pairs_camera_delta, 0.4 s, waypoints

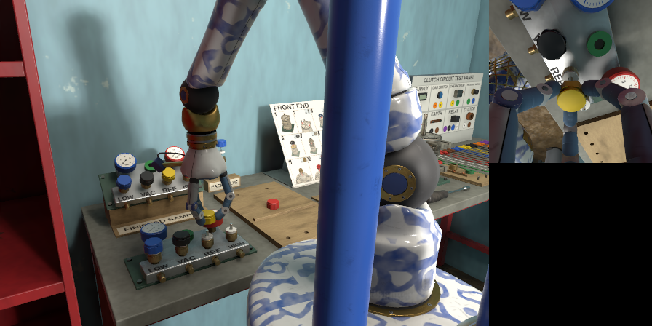R -80 109 742, 2 96 29, 40 -28 87, 30, tips 0 -22 146, 20 12 146, -20 12 146. Base. Camera 407, -1 -96 -29

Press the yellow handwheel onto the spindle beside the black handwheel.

position x=-1 y=+4 z=+0 rotation rx=-0.2 ry=-1.0 rz=-0.3 grip=-15 thumb thumb_x=+0 thumb_y=+17 thumb_z=-7 index index_x=-21 index_y=-11 index_z=-11 middle middle_x=+22 middle_y=-14 middle_z=-12 | base forward=+0 left=+0 turn_left=+0.0
